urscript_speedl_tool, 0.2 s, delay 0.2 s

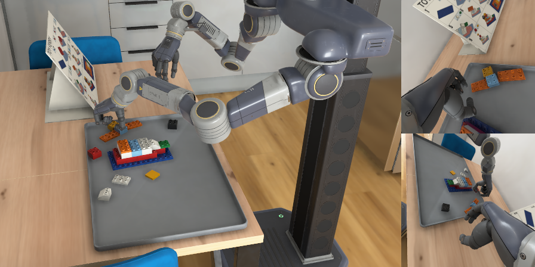R -96 765 1554, 0 100 0, -51 0 -86, 36, tips 15 21 124, 23 73 126, 6 72 126, -10 40 66, -21 39 60. L -270 847 1340, 0 100 0, 88 0 -48, 16, tips 17 -25 106, 17 -69 108, 6 -43 74, -10 -40 66, -21 -39 59. Base. Camera 907, 1 54 84, 100 -2 0

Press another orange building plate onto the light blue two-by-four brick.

speedl(in_tool([0.000, 0.000, 0.000, 0.00, 0.00, 0.00]), a=5) # right
rq_move(158) # right
set_thumb([0.000, 0.000, 0.000]) # right
set_index([0.000, 0.000, 0.000]) # right
set_middle([0.000, 0.000, 0.000]) # right
set_ring([0.000, 0.000, 0.000]) # right
set_little([0.000, 0.000, 0.000]) # right
speedl(in_tool([0.029, -0.073, 0.063, 0.02, -0.02, 0.52]), a=5) # left
rq_move(212) # left
set_thumb([0.000, 0.000, 0.000]) # left
set_index([0.000, 0.000, 0.000]) # left
set_middle([0.000, 0.000, 0.000]) # left
set_ring([0.000, 0.000, 0.000]) # left
set_little([0.000, 0.000, 0.000]) # left
set_base([0.000, 0.000, 0.00])
